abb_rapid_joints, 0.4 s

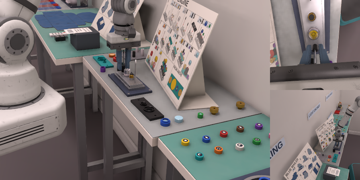R joints -10 27 124 0 29 -66, 482 73 49, 0 0 -100, -97 26 0, 19. Torso joints 471. Base. Camera -191 -827 481, 57 70 -42, 78 -62 2
MoveAbsJ [-9.7,27.4,124.0,0.1,28.7,-65.5], vmax, fine, tool0;
g_MoveTo 18.6;
Set_torso [471.2];
Set_base [0.0,0.0,0.0];

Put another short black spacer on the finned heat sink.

MoveAbsJ [-10.1,26.1,123.5,0.1,30.4,-65.1], vmax, fine, tool0;
g_MoveTo 26.6;
